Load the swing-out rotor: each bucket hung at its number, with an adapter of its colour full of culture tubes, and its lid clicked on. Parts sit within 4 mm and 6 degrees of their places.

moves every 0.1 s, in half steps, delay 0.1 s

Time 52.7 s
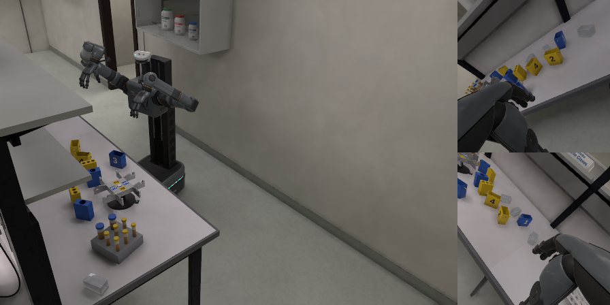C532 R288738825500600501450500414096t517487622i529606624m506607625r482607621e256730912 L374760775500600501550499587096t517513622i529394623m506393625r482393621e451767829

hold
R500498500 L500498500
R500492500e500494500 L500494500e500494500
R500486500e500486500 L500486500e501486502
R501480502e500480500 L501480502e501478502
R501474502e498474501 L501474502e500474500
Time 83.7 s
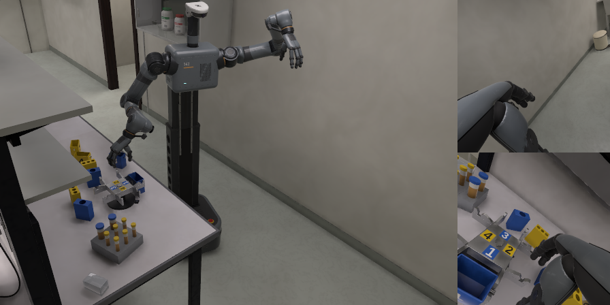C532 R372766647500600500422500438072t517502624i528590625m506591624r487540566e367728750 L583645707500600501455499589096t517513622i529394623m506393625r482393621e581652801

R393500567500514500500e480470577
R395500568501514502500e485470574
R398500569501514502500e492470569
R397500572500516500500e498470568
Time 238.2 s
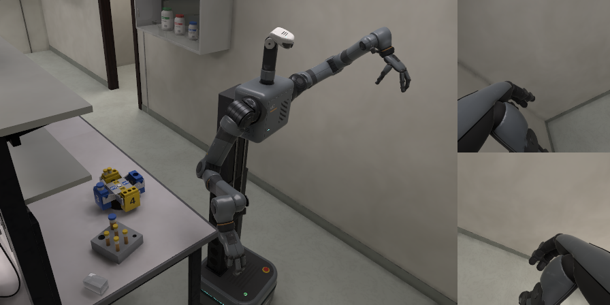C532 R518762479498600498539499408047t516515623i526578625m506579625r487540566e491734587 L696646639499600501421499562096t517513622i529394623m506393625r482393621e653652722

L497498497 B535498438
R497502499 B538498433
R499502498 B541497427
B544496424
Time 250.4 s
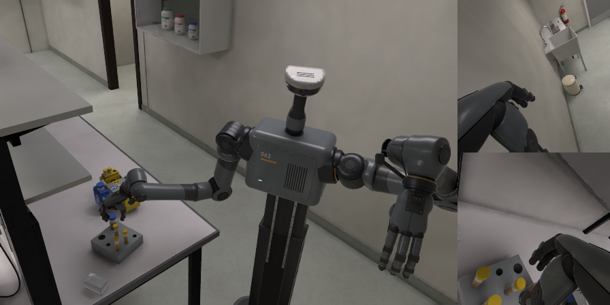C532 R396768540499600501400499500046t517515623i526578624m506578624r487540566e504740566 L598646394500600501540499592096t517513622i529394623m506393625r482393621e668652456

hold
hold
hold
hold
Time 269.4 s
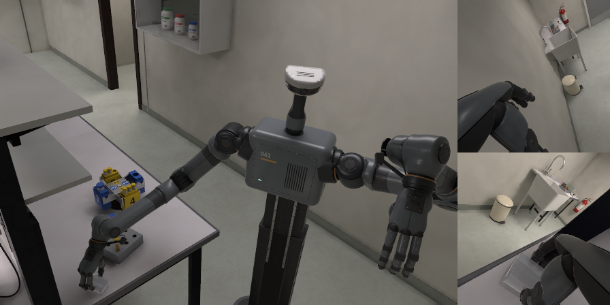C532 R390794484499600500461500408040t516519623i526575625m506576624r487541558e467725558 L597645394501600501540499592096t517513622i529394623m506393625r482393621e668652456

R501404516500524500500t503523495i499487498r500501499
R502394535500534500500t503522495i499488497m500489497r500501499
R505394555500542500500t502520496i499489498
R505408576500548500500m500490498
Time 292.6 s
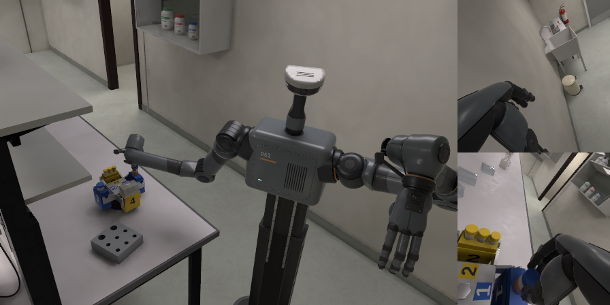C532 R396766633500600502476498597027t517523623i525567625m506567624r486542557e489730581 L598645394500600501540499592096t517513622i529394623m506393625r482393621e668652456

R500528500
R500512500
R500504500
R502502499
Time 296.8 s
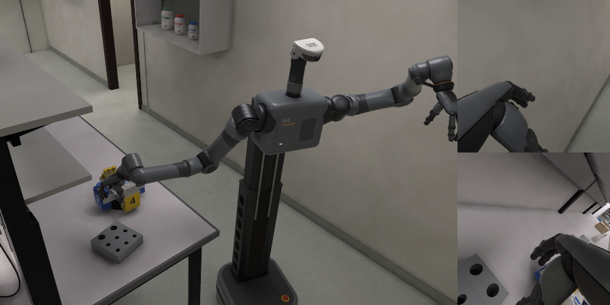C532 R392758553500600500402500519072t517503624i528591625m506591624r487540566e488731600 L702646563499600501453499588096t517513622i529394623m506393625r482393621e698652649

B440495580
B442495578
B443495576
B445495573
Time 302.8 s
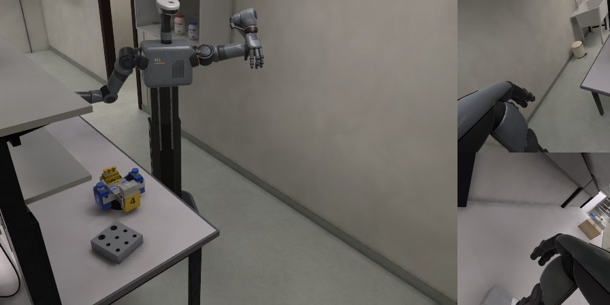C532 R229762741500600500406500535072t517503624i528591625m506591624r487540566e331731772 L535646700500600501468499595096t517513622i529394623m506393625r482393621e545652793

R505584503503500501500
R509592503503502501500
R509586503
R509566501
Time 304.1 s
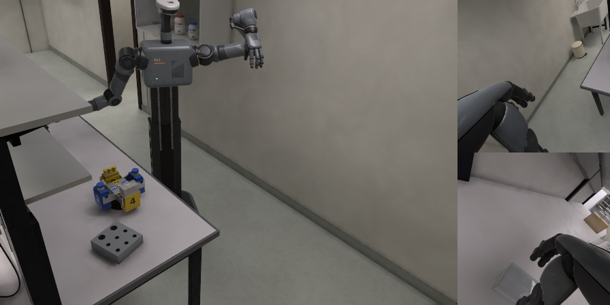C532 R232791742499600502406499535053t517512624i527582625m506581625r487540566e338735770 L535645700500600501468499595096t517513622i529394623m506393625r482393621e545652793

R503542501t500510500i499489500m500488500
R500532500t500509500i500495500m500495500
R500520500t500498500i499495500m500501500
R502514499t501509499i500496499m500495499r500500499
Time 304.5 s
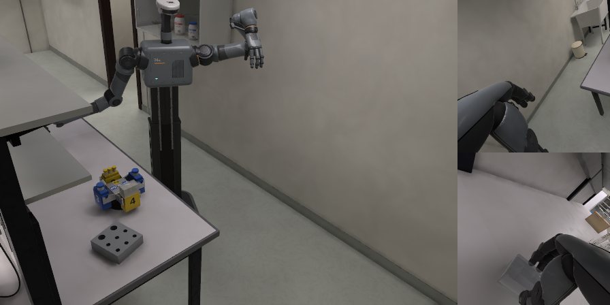C532 R232796742499600502406498535043t517516624i526576625m506576625r487540566e338735769 L535646700500600501468499595096t517513622i529394623m506393625r482393621e545652793

Rt502520496i499490498m500489497r500500497
R500504500t503530492i499486497m500485495
Rr500500497
Rt503529493i499484497m500484496r500500497
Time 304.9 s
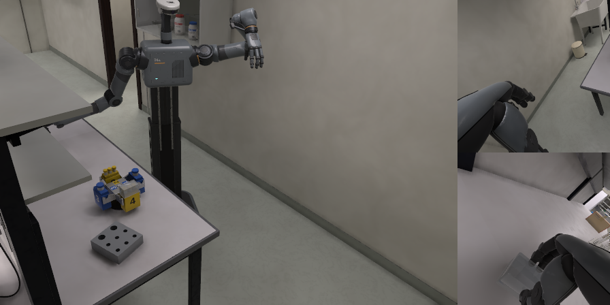C532 R233797742499600502406498535040t517518623i526574625m506574624r487540563e338735769 L535646700500600501468499595096t517513622i529394623m506393625r482393621e545652793

Ri499485497
R500500500t502526494i499486497m500486496r500500497
R500484500t502523495i499488498m500487497
R500460500499496498500t502521496i499489498m500489497r500501497
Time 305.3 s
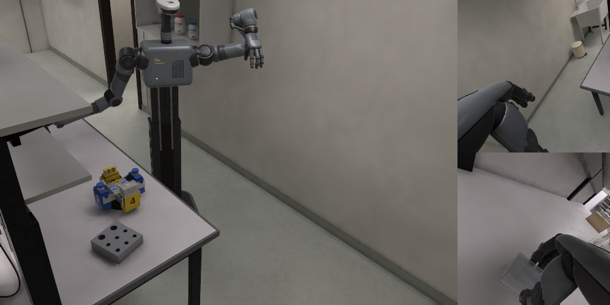C532 R233796742499600502406499535040t517517624i526574625m506574625r487540560e338735769 L535645700500600501468499595096t517513622i529394623m506393625r482393621e545652793

R503424495500486500500t502519496i499490498
R510398491500476500500t502518497m500490497r500501498e504494541
R521386479499468498500t501517497i499491498r500501499e503492545
R532384467499464498500r500501499e504490539
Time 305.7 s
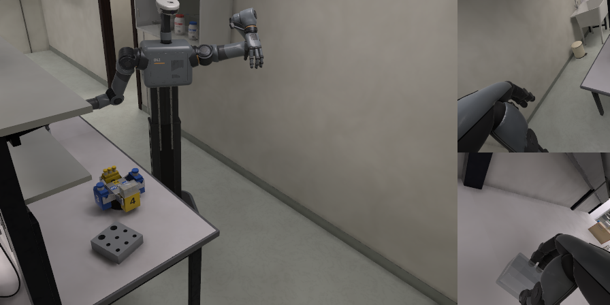C532 R235775740499600502402499519041t517517624i526574625m506574625r487542557e339734777 L535645700500600501468499595096t517513622i529394623m506393625r482393621e545652793

R548398452499458498500t501519496r500501499e506492532
R561412435499454498500e508494525
R572434421499450498500t502520496i499491499m500490497e508498519
R582454414499448496500t502522496i499490499m500489497
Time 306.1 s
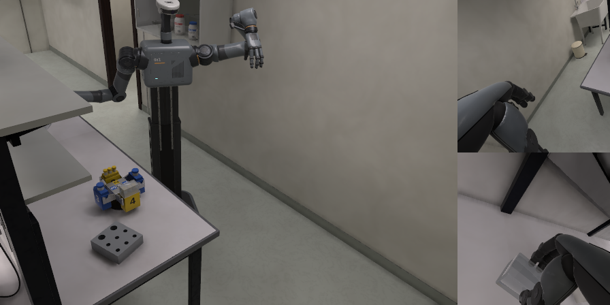C532 R248756726499600501401499485041t516517623i526574625m506574625r486543556e341733783 L535645700500600501468499595096t517513622i529394623m506393625r482393621e545652793

R587472410499446496500i499489498
R589484408499444498500
R591494407499440498500t502521496i499490498
R591500409501438496500
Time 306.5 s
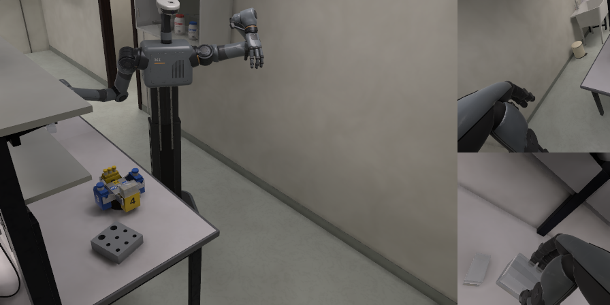C532 R267752707499600501416500446040t516517624i526574625m506574625r486543556e343733784 L535645700500600501468499595096t517513622i529394623m506393625r482393621e545652793

R591500409501438496500t502520496i499491498m500490497e471482513
R594500410499438498500e459476515
R597502415499438498500t502519497e464484499
R600502417499438496500
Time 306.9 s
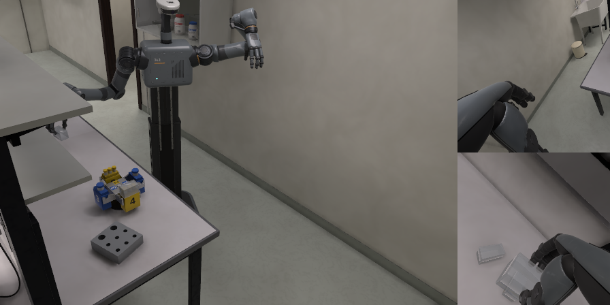C532 R288752688499600503449502414041t516517624i526574625m506574625r486543556e336730785 L535645700500600501468499595096t517513622i529394623m506393625r482393621e545652793

R602502416499438496500t502520496
R602500416501440497500t502521496
R602500418501440497500
R604500422499442498500
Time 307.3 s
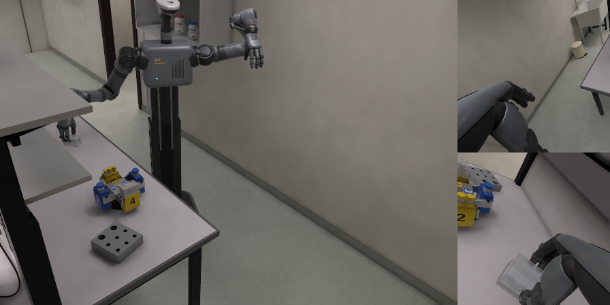C532 R310752670499600504493504400041t517516624i526574625m506573625r486543556e329729776 L535645700500600501468499595096t517513622i529394623m506393625r482393621e545652793

R605500426499444498500
R607500427499446498500
R608500429501450497500
R608502429502452499500
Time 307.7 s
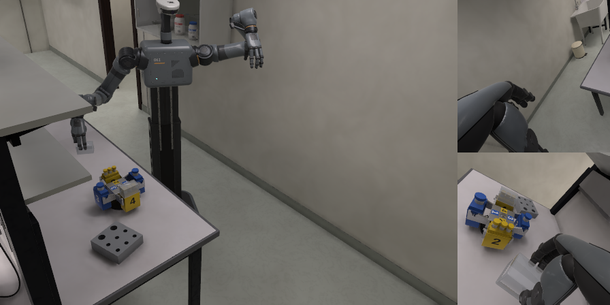C532 R334752654499600504533504406041t517516624i526574625m506573625r486543556e325728759 L535645700500600501468499595096t517513622i529394623m506393625r482393621e545652793

R610502428500456500500
R608504431499460498500
R602506437499466498500e528498414
R589510443499472498500e533498425
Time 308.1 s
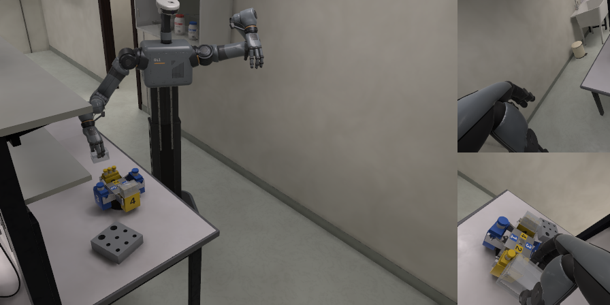C532 R357754639497600505560505421041t517516624i526574625m506573625r486543556e327727739 L535645700500600501468499595096t517513622i529394623m506393625r482393621e545652793

R565514459499480498500
R540514475498488501500
R518508490
hold
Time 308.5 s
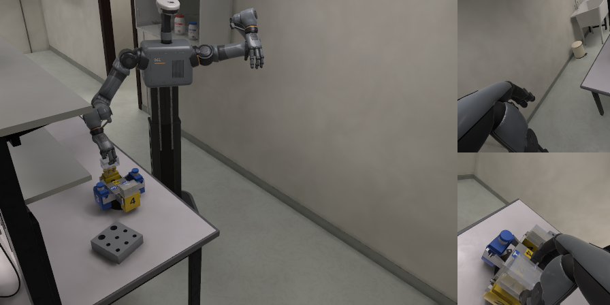C532 R367756633496600504569505427041t517516624i526574625m506573625r486543556e332726731 L535646700500600501468499595096t517513622i529394623m506393625r482393621e545652793

R499500503499500498500
hold
hold
R492504500492500496500
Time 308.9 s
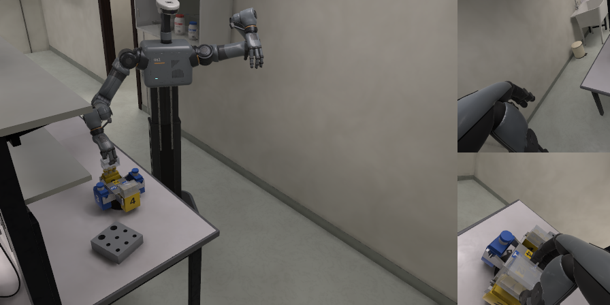C532 R367757633498600503569504427041t517516624i526574625m506573625r486543556e332726731 L535645700500600501468499595096t517513622i529394623m506393625r482393621e545652793

R485508500487498493500
R490518501491498497500
R496528501
R499536503
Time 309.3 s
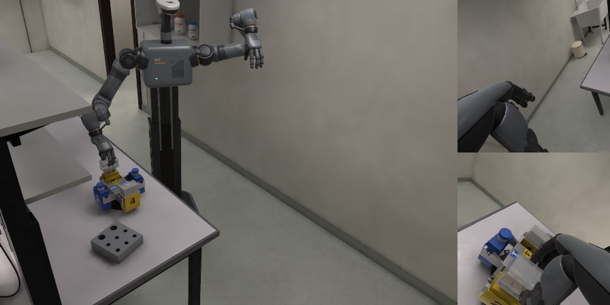C532 R365761633500600497569498428041t517516624i526574625m506573625r486543556e331728735 L535645700500600501468499595096t517513622i529394623m506393625r482393621e545652793

R500538500
R502532499
R500522500
R500516500
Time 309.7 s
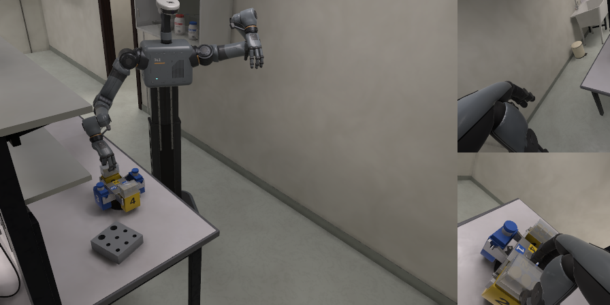C532 R365768633500600498569498428041t517516624i526574625m506573625r486543556e332729736 L535646700500600501468499595096t517513622i529394623m506393625r482393621e545652793

R501512502
R501506502
R500502500
hold
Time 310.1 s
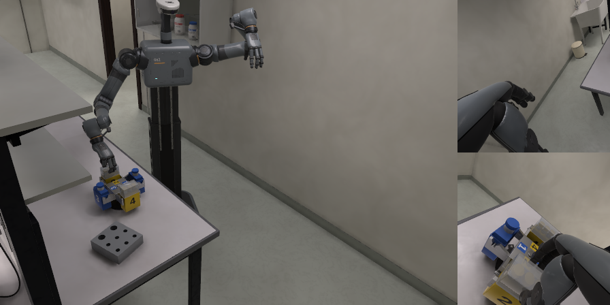C532 R365769633500600497569498428041t517516624i526574625m506573625r486543556e333729737 L535645700500600501468499595096t517513622i529394623m506393625r482393621e545652793

hold
Rt503521496m500489496
hold
hold
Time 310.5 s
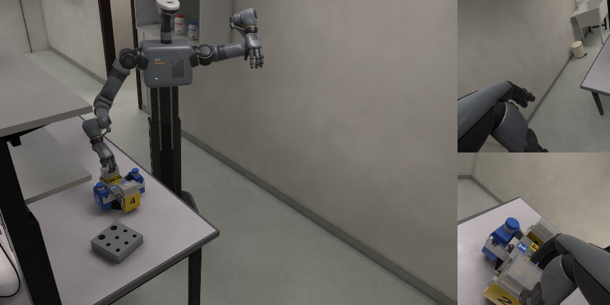C532 R365769633500600498569498428040t517516624i526573625m506573624r486543556e333729737 L535645700500600501468499595096t517513622i529394623m506393625r482393621e545652793

Rt503522496
hold
R500502500
R500510500
R501518502
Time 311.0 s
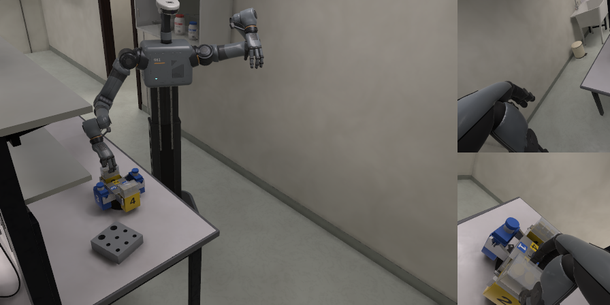C532 R365769633500600497569498428040t518516624i526573625m506573624r486543556e333729737 L535645700500600501468499595096t517513622i529394623m506393625r482393621e545652793

R501526502
R501534502
R501538502t501524495i499488498m500489497
R501538502t501525495m500488497
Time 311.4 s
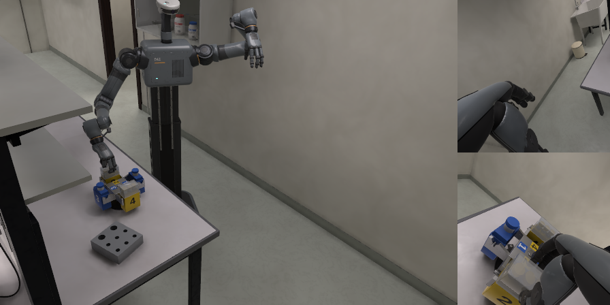C532 R365770633500600496569497428040t517516623i526573624m506572624r486543556e333729737 L535645701500600501468499595096t517513622i529394623m506393625r482393621e545652793

R501538502t502527494i499487498
Rt502529493i499487497m500487496
hold
Rm500488497
R501534502
R499522503
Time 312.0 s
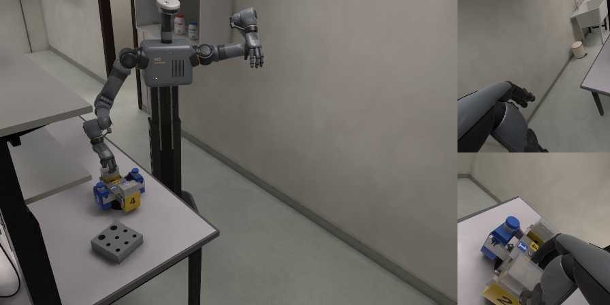C532 R365770633499600496569497428040t516516623i526572624m506572623r486543556e333729737 L535645701500600501468499595096t517513622i529394623m506393625r482393621e545652793

R498508501
R500500500t503528494
R501492502t502527495i499488498
R501486502t502526495m500489497
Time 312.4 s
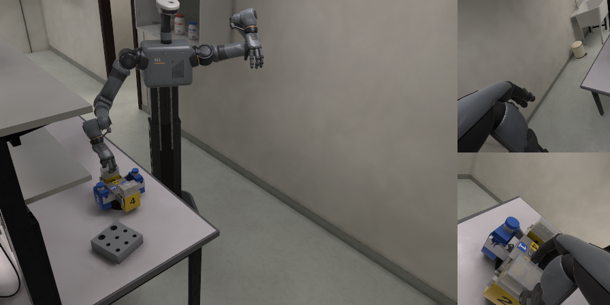C532 R365770633500600498569499428040t517516623i526573624m506573624r486543556e333729737 L535646700500600501468499595096t517513622i529394623m506393625r482393621e545652793

R501484502t502524496i499488498
Rt501522496i499489498m500489497
R502492499t501520496i499490498m500490497
R502494499t501518496i499491498m500491497
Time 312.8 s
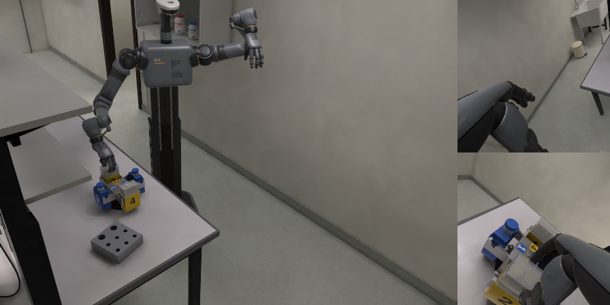C532 R365768633500600498569498428040t517516624i526573625m506573624r486543556e332729736 L535645700500600501468499595096t517513622i529394623m506393625r482393621e545652793

Rt501517497i499492498
Rt501518497
R499500503t501512499i500495499m500494499
R501510502t500503500i500499500m500499500
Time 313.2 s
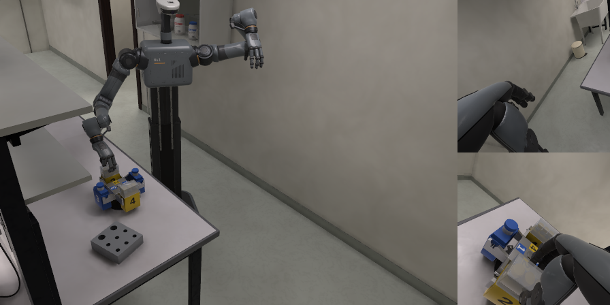C532 R365768633500600497569498428041t516515624i526573625m506573625r486543556e332729737 L535645700500600501468499595096t517513622i529394623m506393625r482393621e545652793

R501514502t500499500i500501500m500501500
Rt500499500i500502500m500502500
Rt500499500i500502500m500502500
R500500500t500498500i500503500m500503500
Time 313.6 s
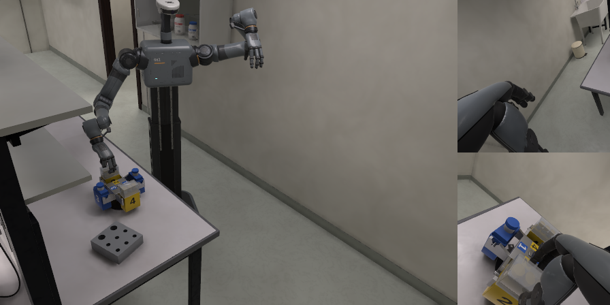C532 R365770633500600497569498428045t516513624i526575625m506575625r486543556e333729737 L535645700500600501468499595096t517513622i529394623m506393625r482393621e545652793

R500494500t500494500i501508500m500507500r500499503
R500478500t500490500i501512500m500512500r500498506
R494462502t500490500i501513500m500513500r500497507
R477452507500502500500t501495500i501508500r500499506
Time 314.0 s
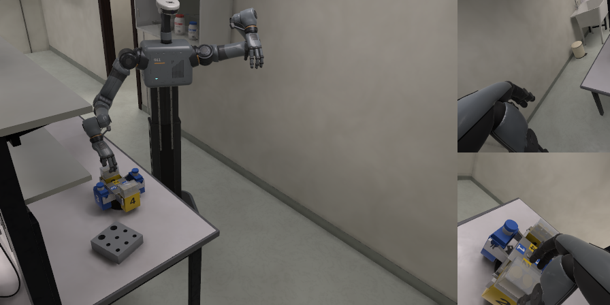C532 R365765633500600497569498428066t516504624i527587625m506587625r487540562e331728736 L535646700500600501468499595096t517513622i529394623m506393625r482393621e545652793

R453452517500506500500r500500504e480494517
R421466529502510499500r500500503
R396480536502514499500
R386490537502516499500r500500501
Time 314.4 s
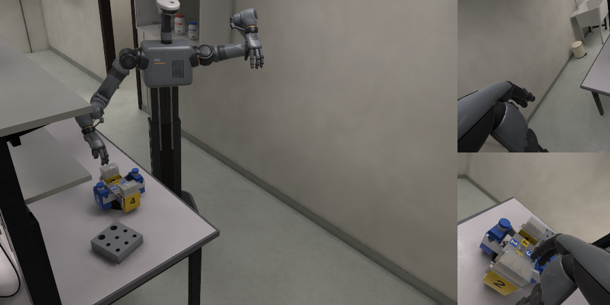C532 R349757638500600498564498423072t517502624i528591625m506591625r487540566e325726743 L535646700500600501468499595096t517513622i529394623m506393625r482393621e545652793

R384494538502516499500
R384498538500518500500
R386502537500520500500
R387506539502520499500
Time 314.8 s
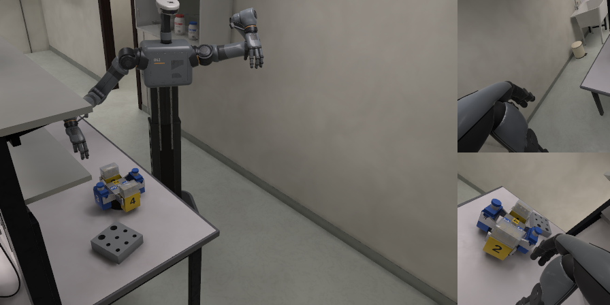C532 R323756647500600498553498415072t517502624i528591625m506591625r487540567e320724753 L535645700500600501468499595096t517513622i529394623m506393625r482393621e545652793

R388512539503520501500
R390526536503520501500
R397544534500518500500
R409566530500518500500
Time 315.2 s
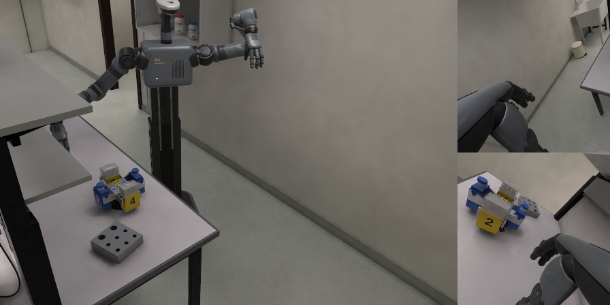C532 R299762655500600499540499408072t517502624i528591625m506591625r487540567e318722759 L535645700500600501468499595096t517513622i529394623m506393625r482393621e545652793

R428582524500516500500
R453592517501512502500
R475588508501510502500
R490566503
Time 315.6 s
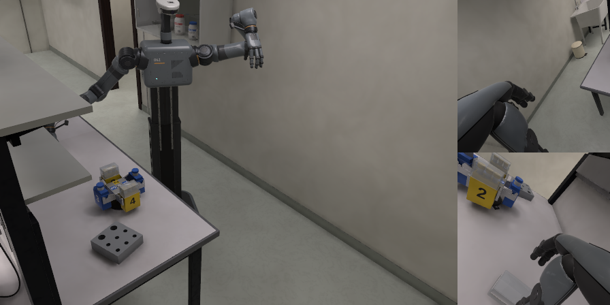C532 R287781659501600499530499405072t517502624i528591625m506591625r487540567e320724758 L535645700500600501468499595096t517513622i529394623m506393625r482393621e545652793

R498540501501504502500
R502516499
hold
hold
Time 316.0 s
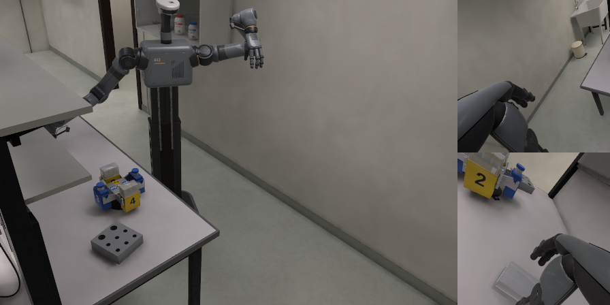C532 R287786659500600500528500404072t517502624i528591625m506591625r487540567e321725758 L535645700500600501468499595096t517513622i529394623m506393625r482393621e545652793

hold
R500516500t500503500i500497500m500496500
R502532499499498498500t500509500i499491500m500491500
R504540499t500511500i499489500m500488500
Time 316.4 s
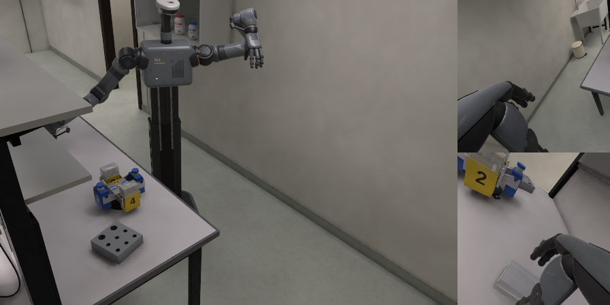C532 R287790659500600499529499404064t517506624i527587625m506587625r487540567e322726756 L535645700500600501468499595096t517513622i529394623m506393625r482393621e545652793

R502542499t500511500i499489500m500488500
R502534499t500510500i499489500m500489500
R500520500t500509500i500495500m500498500
R500508500t500498500i500499500m500499500
